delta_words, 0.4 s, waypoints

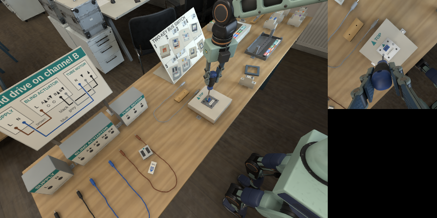R 152 500 477, -2 100 2, 97 2 23, 31. Base. Camera 743, -10 83 55, 99 12 0

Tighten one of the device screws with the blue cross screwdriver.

R left 1 up 2 near 1 ccw 54 close 5 B499500500
